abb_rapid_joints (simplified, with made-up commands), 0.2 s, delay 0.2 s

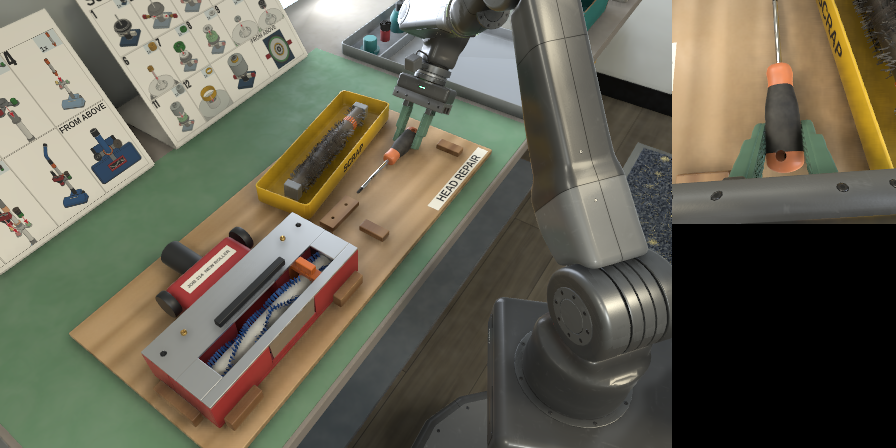R joints 62 55 62 28 85 46, 351 -449 890, 25 52 -82, 90 -44 0, 32. Torso joints 444. Base. Camera 306 434 1600, 15 -66 -74, -98 -19 -3
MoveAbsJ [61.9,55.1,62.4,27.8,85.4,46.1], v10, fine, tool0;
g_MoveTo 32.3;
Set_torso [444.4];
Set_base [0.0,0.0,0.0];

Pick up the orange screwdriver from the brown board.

MoveAbsJ [60.6,50.4,64.5,26.3,85.2,48.5], v100, fine, tool0;
g_MoveTo 29.0;
Set_base [0.0,0.2,0.0];
